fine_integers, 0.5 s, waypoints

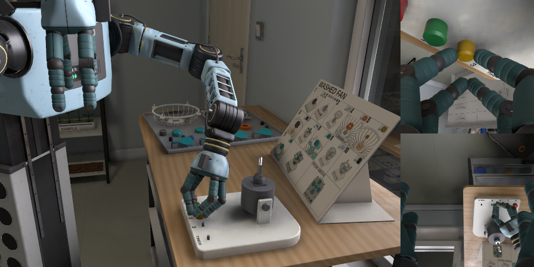R 343 -292 370, 0 0 -100, -57 82 0, 112, tips 19 -66 131, 19 66 131, -19 66 131, -19 -66 131. L 441 -58 53, -11 -50 -86, 98 -20 -1, 14, tips 18 14 130, 19 -17 131, -19 -5 131, -19 7 131. Base. Camera 673 -687 483, -32 88 -34, 94 34 1
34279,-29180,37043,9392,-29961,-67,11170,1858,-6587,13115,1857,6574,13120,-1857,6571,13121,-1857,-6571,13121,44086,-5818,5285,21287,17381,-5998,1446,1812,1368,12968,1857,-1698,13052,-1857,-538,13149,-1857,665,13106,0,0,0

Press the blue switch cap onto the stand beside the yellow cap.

34260,-29188,37028,9391,-29958,-41,11170,1858,-6583,13116,1857,6567,13123,-1857,6567,13123,-1857,-6567,13123,44017,-5777,5505,21308,17379,-5969,2896,1822,2121,13074,1857,-2262,13104,-1857,-2101,13155,-1857,2014,13116,1,-3,-1
